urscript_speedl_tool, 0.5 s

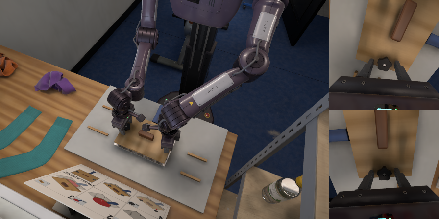R -144 836 435, 0 100 0, -36 0 -93, 56. L 40 836 355, 0 100 0, 13 0 99, 56. Base. Camera 910, 3 84 53, 100 -3 0

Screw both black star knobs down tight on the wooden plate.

speedl(in_tool([-0.001, -0.003, -0.021, -0.18, 0.01, 0.00]), a=5) # right
rq_move(126) # right
speedl(in_tool([-0.001, 0.002, -0.022, 0.10, 0.15, 0.00]), a=5) # left
rq_move(126) # left
set_base([0.000, 0.000, 0.000])
